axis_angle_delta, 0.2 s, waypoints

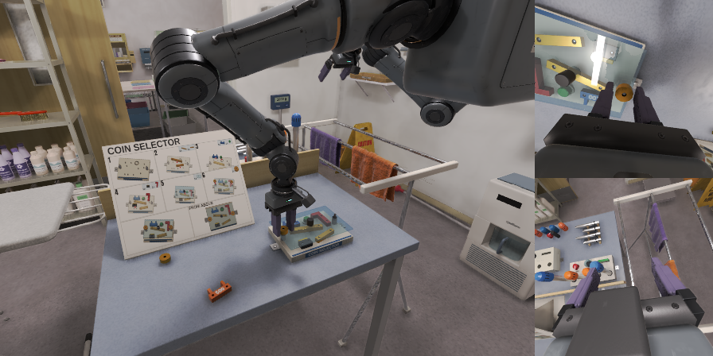R 608 -71 419, 70 0 -72, 0 -100 0, 94. L 218 338 62, 0 0 -100, -13 99 0, 37. Base. Camera -359 627 547, 83 -35 -45, -39 -92 -2

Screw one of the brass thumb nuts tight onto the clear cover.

right position: 0.0 0.0 0.0
left position: 0.0 0.0 0.0; rotation: -0.12 -0.01 -0.99 0.2; gripper: 0.0
base: 0.0 0.0 0.0
